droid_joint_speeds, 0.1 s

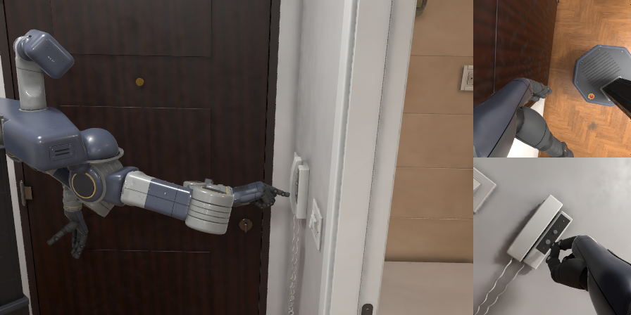R joints 65 84 -110 115 -8 -88 106, 544 -373 1208, 57 -44 -69, 55 -42 72, 0, tips 33 78 94, 29 106 124, 6 40 64, -10 38 59, -22 37 55. L joints -67 64 131 128 -50 -80 -74, 177 225 978, -69 0 -72, -72 0 69, 96, tips 15 12 123, 21 -106 124, 4 -106 125, -13 -107 122, -28 -104 102. Torso joints 751. Camera -449 -1213 1769, 67 68 -30, 71 -70 2

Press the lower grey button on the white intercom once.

[-0.01, 0.00, 0.00, -0.01, 0.00, 0.01, 0.00, 1.00, 0.000, 0.000, 0.000, 0.000, 0.000, 0.000, 0.000, 0.000, 0.000, 0.000, 0.000, 0.000, 0.000, 0.000, 0.000, 0.01, 0.00, -0.01, -0.01, -0.01, 0.00, 0.01, 0.00, 0.000, 0.000, 0.000, 0.000, 0.000, 0.000, 0.000, 0.000, 0.000, 0.000, 0.000, 0.000, 0.000, 0.000, 0.000, 0.000]
